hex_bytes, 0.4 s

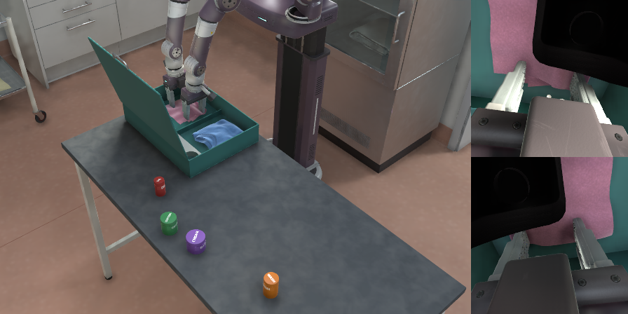R -224 1295 1797, 7 99 -8, -78 0 -63, 62. L -162 1294 1719, -7 99 8, 78 1 63, 62. Base. Camera 1317, 0 66 75, 100 0 0

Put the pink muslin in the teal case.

82C80A64B7E97FF7FA5188287F264B8008008004F2800800800
